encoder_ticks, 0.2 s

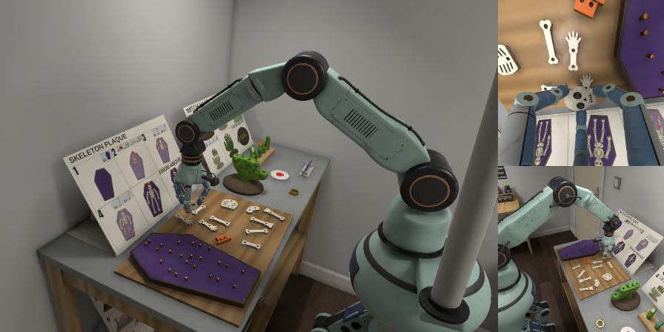R joints -4 46 77 -1 49 -46, 583 37 81, 0 0 -100, 64 76 0, 42, tips 0 -29 146, 25 15 147, -25 15 147. Torso joints 278. Base. Camera 152 803 695, 28 -84 -47, -92 -37 11
2007,2575,2929,2039,2603,1527,42,0,-29,146,25,15,147,-25,15,147,278,0,0,2048

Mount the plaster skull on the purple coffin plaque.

1962,2582,2917,2033,2613,1326,28,0,-19,143,14,8,143,-13,7,142,278,0,0,2048
